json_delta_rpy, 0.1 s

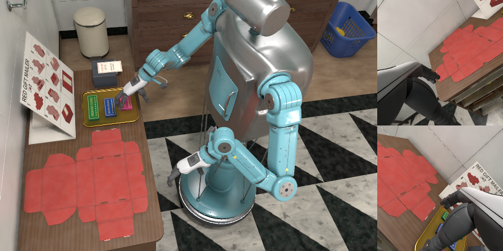R 456 -122 169, 0 0 -100, 100 0 0, 96, tips 15 -12 123, 21 106 124, 4 106 125. L 372 278 190, 0 0 -100, -100 0 0, 96, tips 15 12 123, 21 -106 124, 4 -106 125. Base. Camera 651 807 1234, -28 -56 -78, -94 34 8

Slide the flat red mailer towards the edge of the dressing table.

{"base": {"forward": 3.5, "left": 25.0, "turn_left": -1.5}}
